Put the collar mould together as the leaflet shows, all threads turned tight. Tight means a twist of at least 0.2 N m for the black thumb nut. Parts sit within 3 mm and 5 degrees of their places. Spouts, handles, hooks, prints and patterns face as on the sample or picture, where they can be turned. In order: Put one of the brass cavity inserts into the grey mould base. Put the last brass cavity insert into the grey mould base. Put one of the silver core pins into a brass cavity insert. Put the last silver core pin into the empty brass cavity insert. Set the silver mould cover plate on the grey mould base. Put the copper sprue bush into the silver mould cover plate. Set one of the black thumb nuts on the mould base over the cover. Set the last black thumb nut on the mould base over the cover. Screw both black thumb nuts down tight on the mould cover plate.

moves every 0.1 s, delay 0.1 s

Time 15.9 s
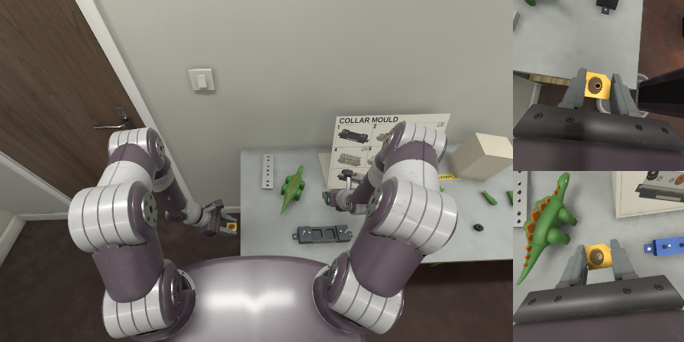C556 R576697358495581559600500508037e576582318 L481698324568573502503500400038e441587322

hold
B500498500
B500490500
B500479501
L503499499 B500468501
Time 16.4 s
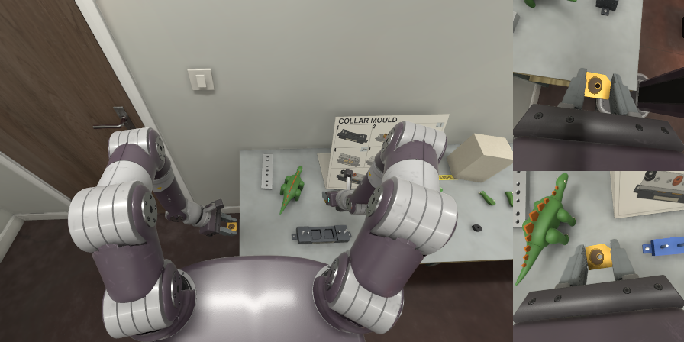C555 R577697358495581559600500508037e577582318 L482698324568573502503500400038e442587322

B499459501
B499451501
B500444501
B500439501
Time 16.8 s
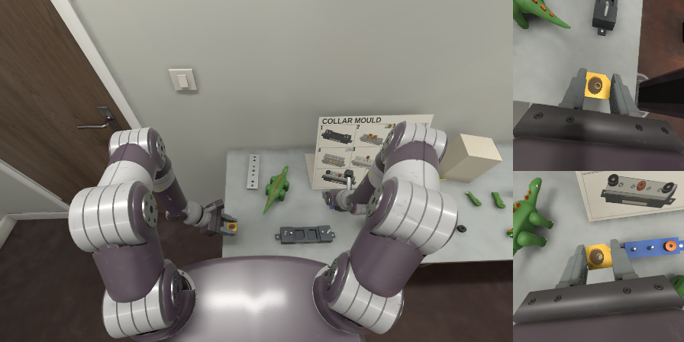C555 R576697358495581559600500508037e574582318 L481699324568573502503500400038e439587322

B499435501
B499433501
R501498498 B499433501
B500435501
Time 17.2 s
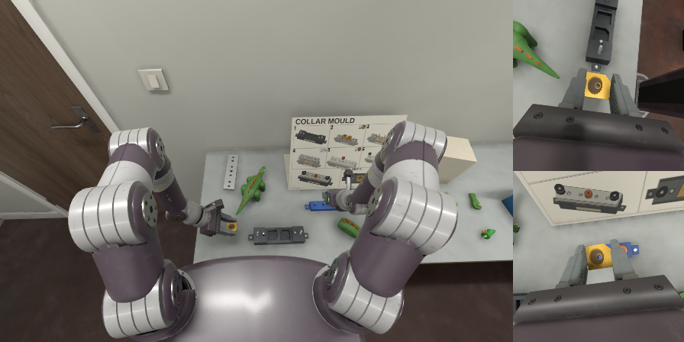C556 R576697358495581559600500508037e573582318 L481699324568573502503500400038e438587322

B500440501
B499446501
L497499499500500499500 B499453501
B500461501
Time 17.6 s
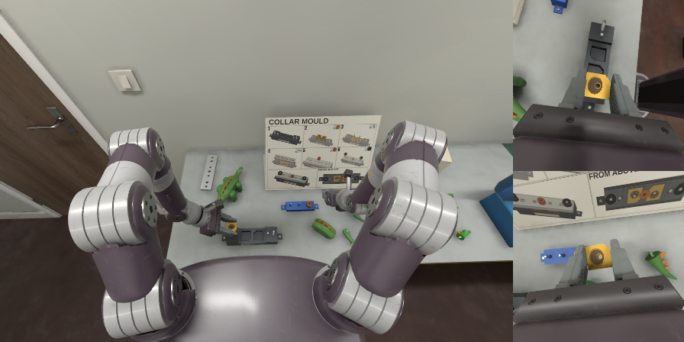C556 R575698358494581559600501508037e573582318 L480699324568573502503500400038e437587322

B500470501
B500481501
hold
hold
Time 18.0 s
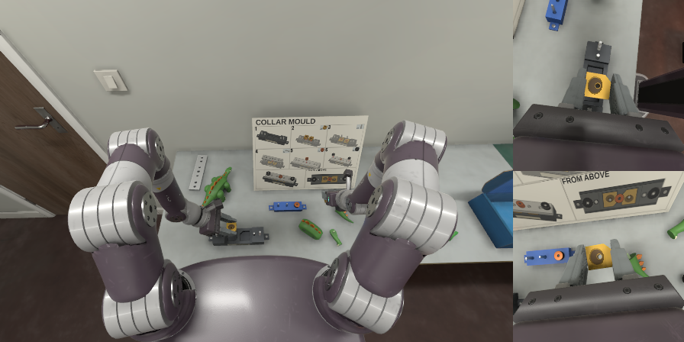C556 R575698358494581559600501508037e574582318 L480699324568573502503500400038e438588322

hold
hold
hold
hold
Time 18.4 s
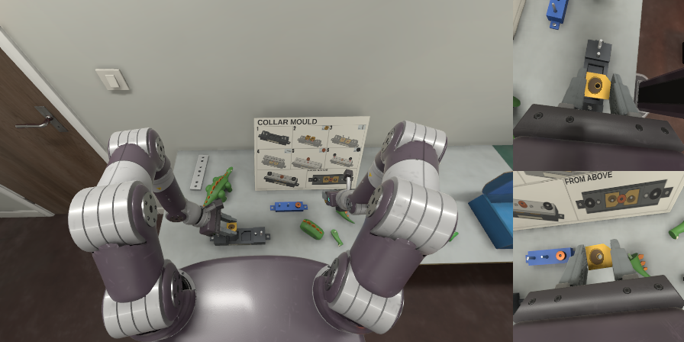C555 R576697358495581559600500508037e577582318 L481699324568573502503500400038e442588322

hold
hold
hold
L499507499
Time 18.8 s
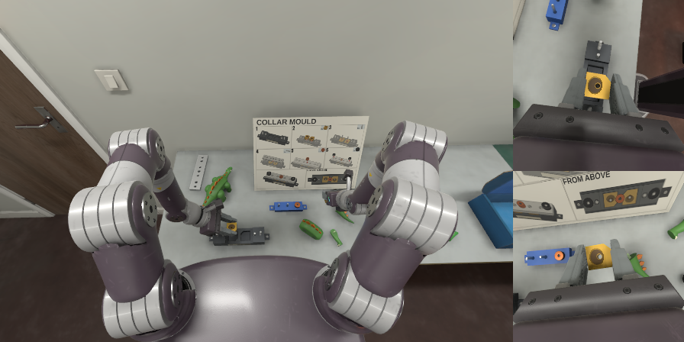C556 R576697358495581559600500508037e576582318 L481699324568573502503500400038e441587322

L500517499
L500523500500501500500
L500525500
L500520500
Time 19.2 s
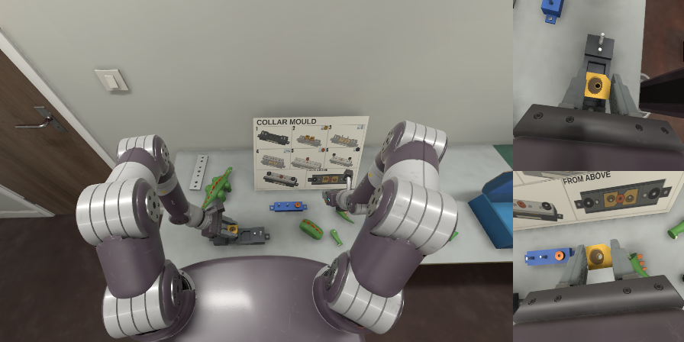C556 R576697358495581559600500508037e576582318 L481707325569573501502499400038e441594324

L499513499
hold
L499500499
hold
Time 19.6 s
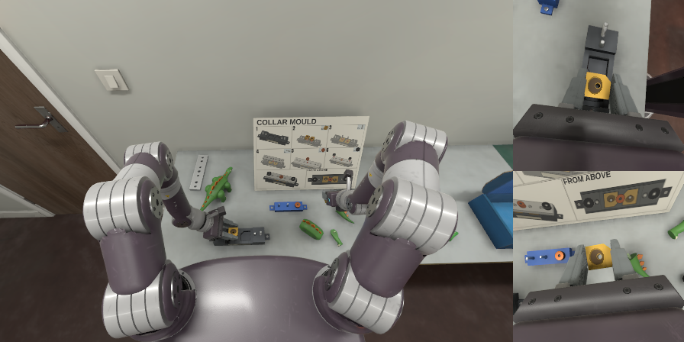C556 R576697358495581559600500508037e577582318 L481712325568573501502500400038e441601325

L500499499
L499500499
L498505499501500501500
L497510499
L497512499
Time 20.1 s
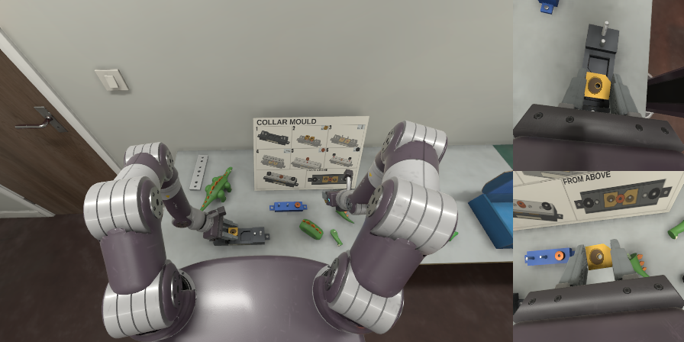C556 R576697358495581559600500508037e576582318 L481713325568573502502500400038e441602325

L498513499
L499513499
L500511499
L500506499
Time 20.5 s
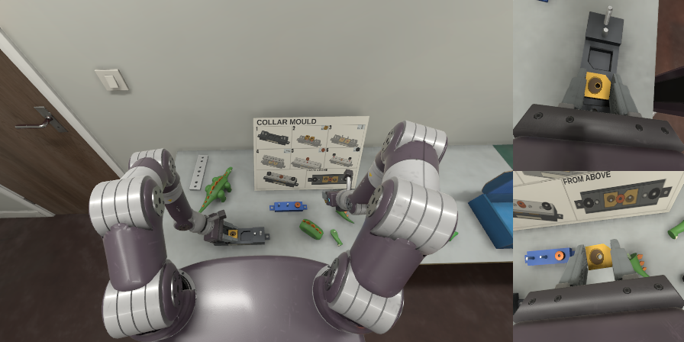C556 R576697358495581559600500508037e576582318 L480719325568574502502500400038e440608325

hold
hold
hold
R498490499500499500500 L500504499500500501519
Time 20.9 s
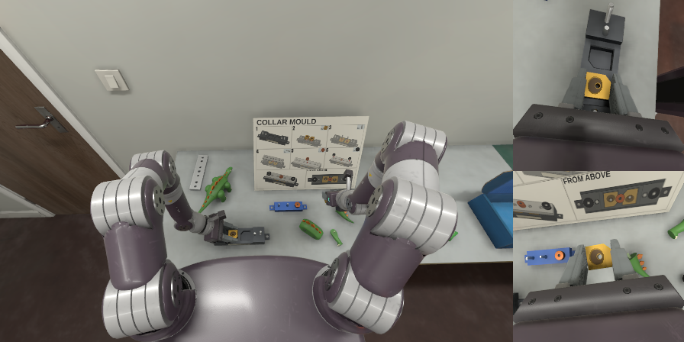C555 R576697358495581559600500508037e576582319 L480720325568573502502501400038e440609326

R494481497500497500500 L500502499
R478480492500490500500 L500493499
R462484488500482500500 L501480503
R452490483501477500500 L499463500
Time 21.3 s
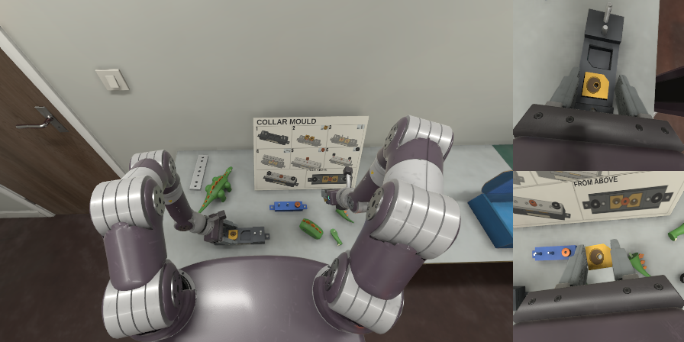C555 R572692357491581558599500515037e574576317 L480719325568574502502501400057e440608326

R446495479501474501500 L498451500500498500500
R444498477500473501500 L493449504500491500500
R445498477500473501500 L486456510500483499500
R444499477500472501500 L480471516500475498500
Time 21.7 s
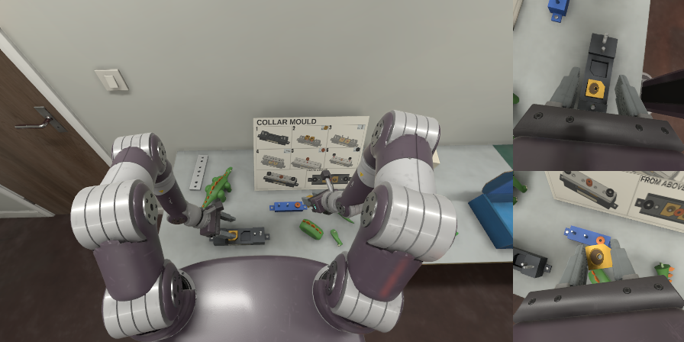C555 R550690349471581551587500549037e566574317 L479701326567574506508501400057e440589322

R445499477500472501500 L475486519500470498500
R446499478500473501500 L473495520501469498500
R446498477501473500500 L472499519501468499500
R448498477501473500500 L472499518501468499500
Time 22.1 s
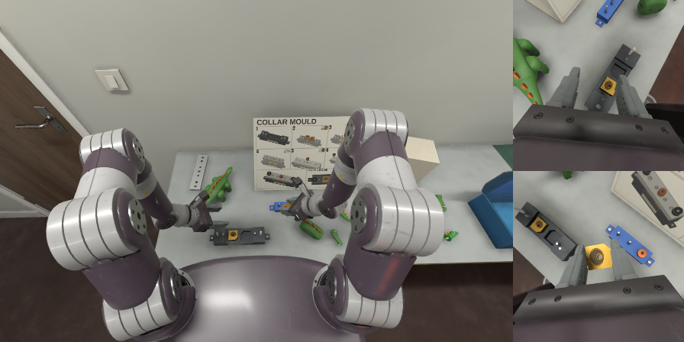C555 R526690341453581535560500580037e553574320 L469693335560572534548501412057e434582315

R448499476500473501500 L472499518501469499500
R449500477500473501500 L475502516501472500500
R450504477500474501500 L479506513501477500500
R458516481500478501500 L487508507500486500500
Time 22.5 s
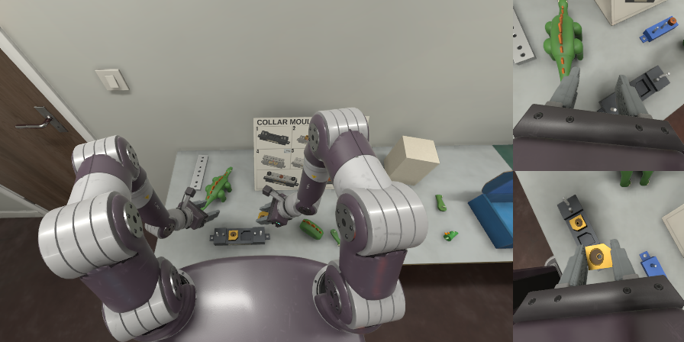C555 R503690332443581515525499597037e536574320 L457693343541571557582500442057e433583312

R469529485500483501500 L495509502500494501500
R483534491500490501500 L499506500
R494534495500496501500e490535512 L501502498500499500500
R499526497
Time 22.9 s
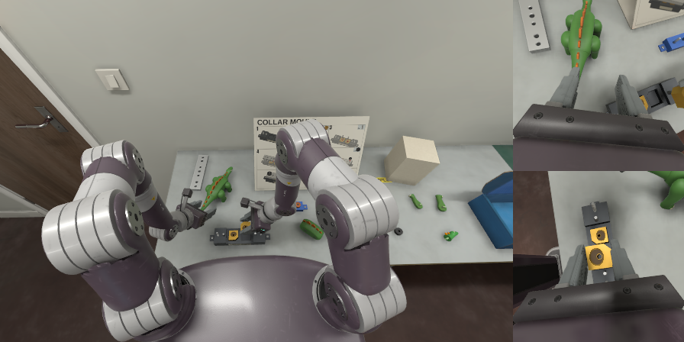C555 R488701326441581500500500600037e524585323 L454697345533571562588500453057e434587313

R501516498
R501507498
R501502498
hold
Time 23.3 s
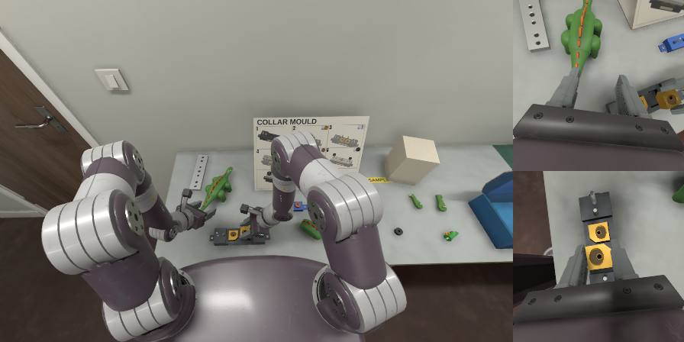C555 R488709325441580499499500600037e522594325 L454697345532571563589500454057e433587312

L501499500
hold
hold
hold
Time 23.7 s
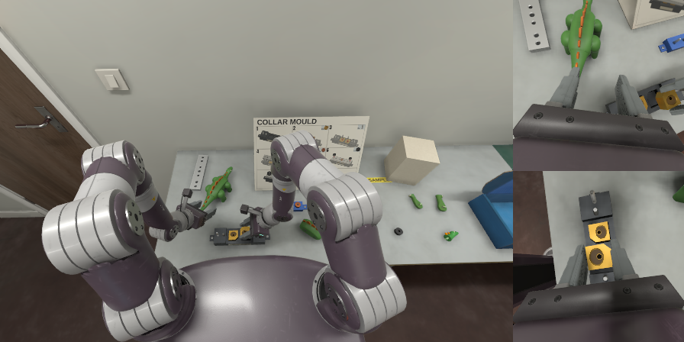C555 R488710325441580499499500600037e522594325 L454697345533571563589500454057e433587313

R502498500 L501499499
hold
hold
R500499499 L501499500
hold
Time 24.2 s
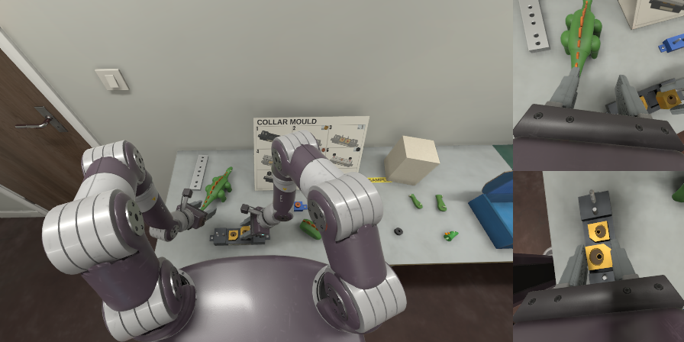C555 R488709325441580499499500600037e523594326 L454697345533571563589500454057e434587313

R501503499
R501510500
R501513500
R501512499
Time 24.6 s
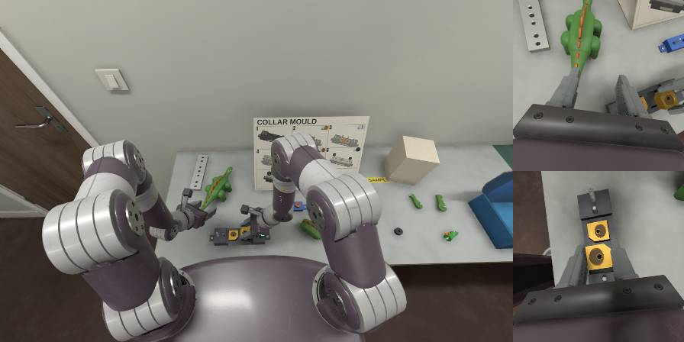C555 R488712325441580499498500600037e523596326 L454697345533571563589500454057e434587313

R501510499501501500500
R501510499
R501511499
R501510500
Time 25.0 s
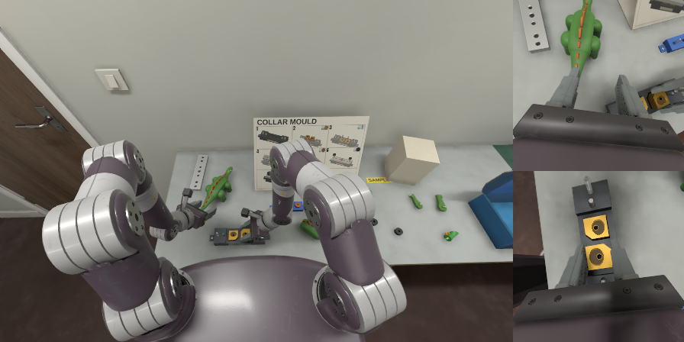C555 R488717325441580500499499600037e522602326 L454697345533571563589500454057e434587313

R501507499
R501503499
hold
hold
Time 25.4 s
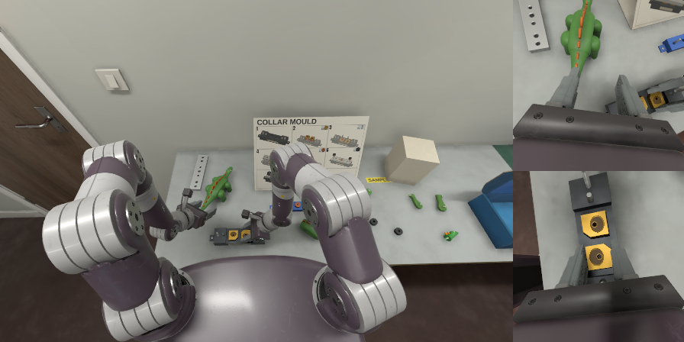C555 R488720326440580500499499600037e522605327 L454697345533571563589500454057e434587313

hold
R500503499500500500519 L501499499500500500484
hold
hold
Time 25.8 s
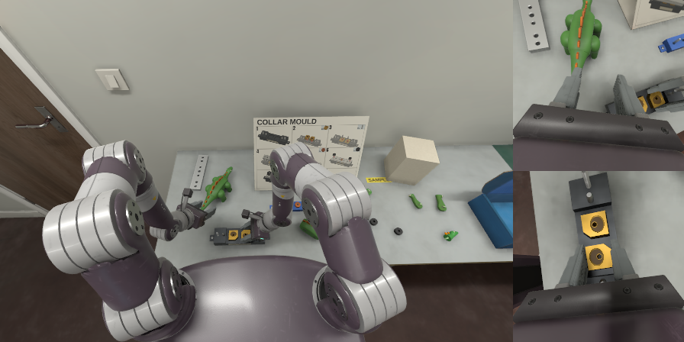C555 R488720325440580499498500600050e522605327 L454697345533571563589500454041e434587313

hold
R500497506 L504500501500502500500
R500487506 L510500498500505500500
R504472502500502500500 L519501493500509500500
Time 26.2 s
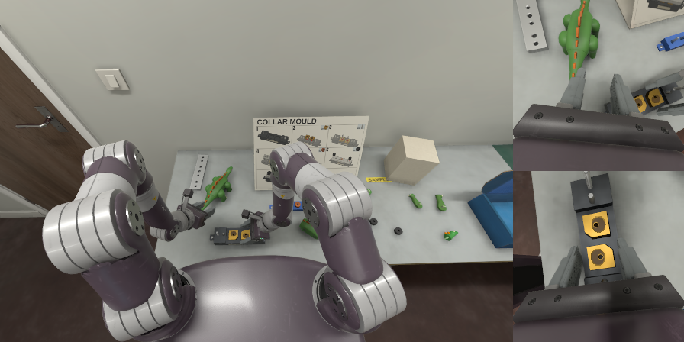C555 R488719325440580500499499600056e523605327 L455697345534571562588500452041e434587313

R510458503500505500500 L529501487500514500500
R518457504500510501500 L536501485500517501500
R526465508500515502500 L539501488500518501500
R531474511500518503500 L541502493500519500500
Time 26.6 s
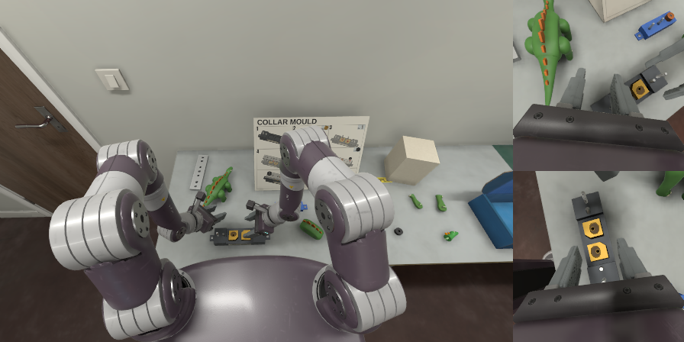C555 R494703328440580507510499599056e527590325 L468698340545571553576501435041e439588315

R532481513500518503500 L542503497499519500500
R532484513500518503500 L543503501499518500500
R532485512500519502500 L544503504500518500500
R532485512501519502500 L545503509500518500500
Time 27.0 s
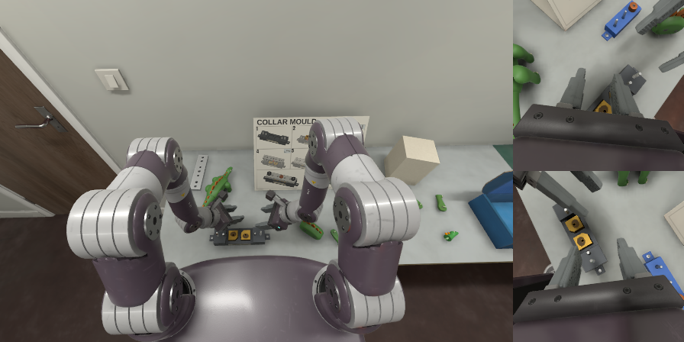C556 R507695333441577524537500593056e540582323 L486699339558572538555500416041e451589318

R533485512502518502500 L547503514500518500500
R533485512501518502500 L547503517500517500500
R533485512501519502500 L548502519500517500500
R532485512502519502500 L547502520500516500500
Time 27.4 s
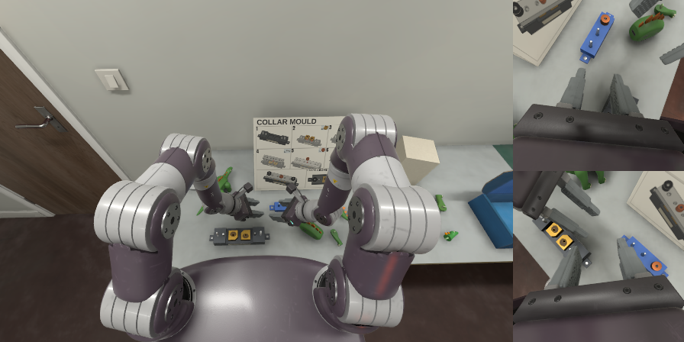C555 R522688339447575541561500579056e552577320 L507701345565573521531500405041e465591322

R533485512502518501500 L546503520500516500500
R531485512502517501500 L544503519500516500500
R530486511502517501500 L544504519500516500500
R524489509502514501500 L538509517501514500500
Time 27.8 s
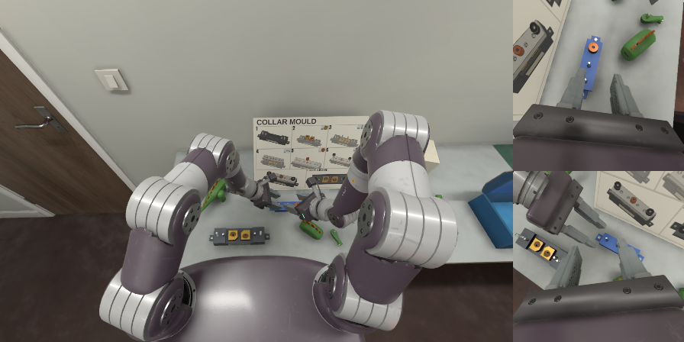C555 R536682344458572556580500560056e561572316 L527703354568573504506500400041e477596326

R516492505501509501500 L526516512501510500500
R508495503500505500500 L514518507501505500500
L505515503
R499499499e499500501 L500509501e497517494
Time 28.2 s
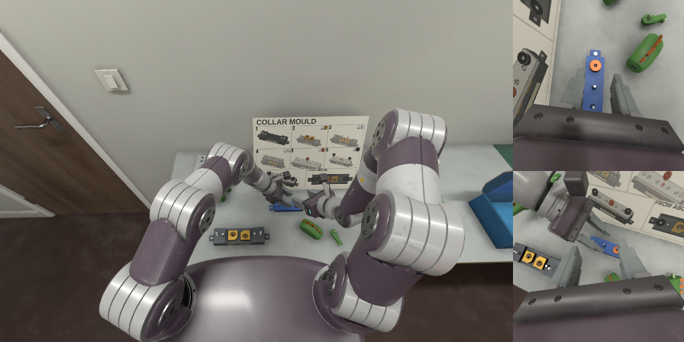C556 R543679346465571561587500550056e564569313 L538710358567574496493500400041e483607328

L499503500500500499500
hold
hold
hold
R499499499
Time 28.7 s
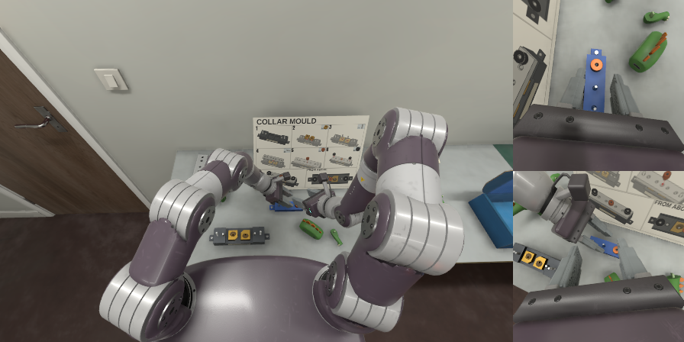C555 R543679346465571561587500550056e564569313 L538711358568573495493500400041e483611327

hold
R498498499 L497499499
R497499499
R498499499
hold
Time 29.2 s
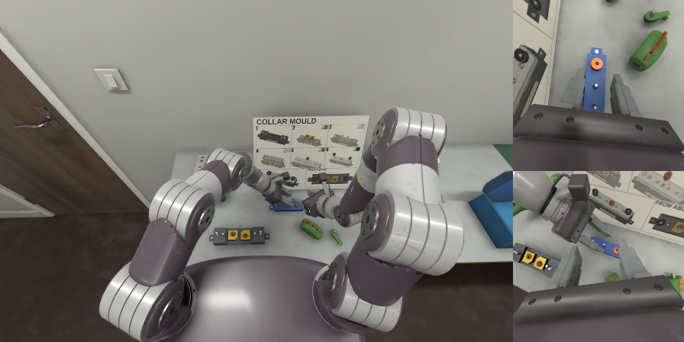C555 R542679346465571561587500550056e564568313 L537711358568573495493500400041e483610327

hold
L501503498500500500484
L503507498
L502511499499500500500
L501513499
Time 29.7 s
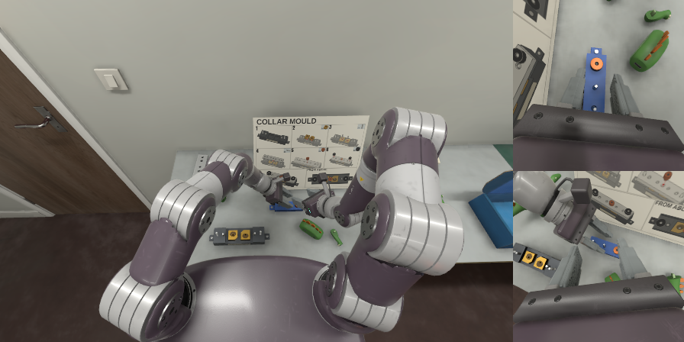C555 R543678346465571561587500550056e564568313 L538713358568573495493500400041e483612327

L500512499
L499507499
L499503499
L499500499
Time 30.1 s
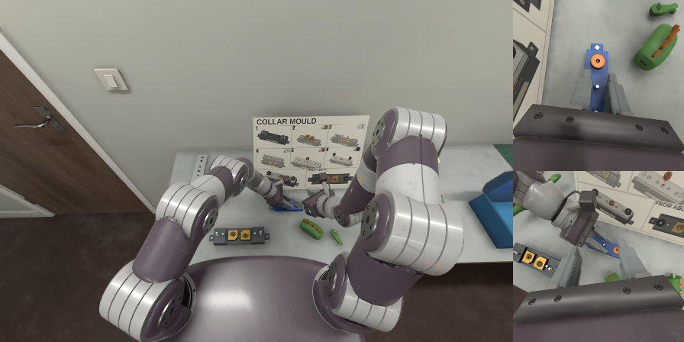C556 R543679346465571561587500550056e564568313 L539718358568573494493499400025e483618327

hold
hold
L499499499500500500476
hold
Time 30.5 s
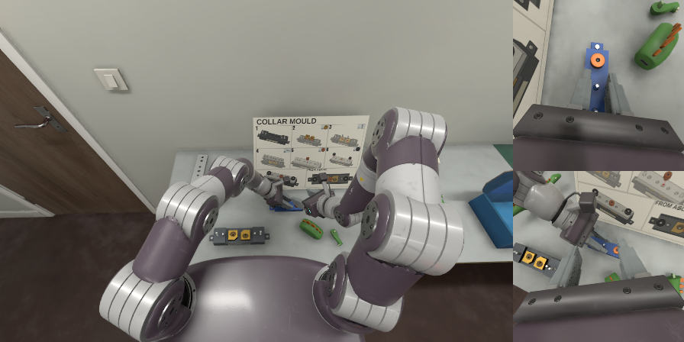C555 R543678346465571561587500550056e564568313 L539718358568573495493499400025e483618327

hold
hold
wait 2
L499497499
L499490499
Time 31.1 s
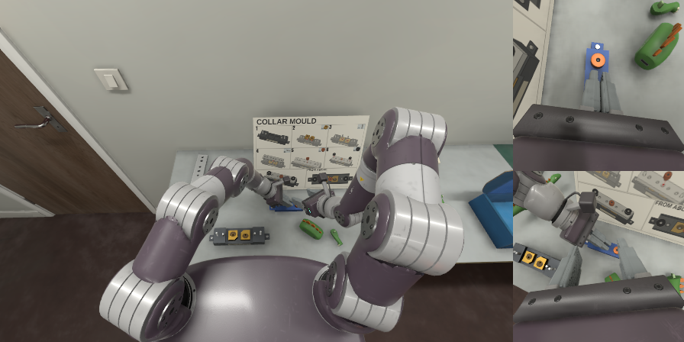C556 R543679346465571561587500550056e564568313 L539718358568573495493499400006e483618327

L499480499
L496467496
L491458492500501500500
L481462485500504500500
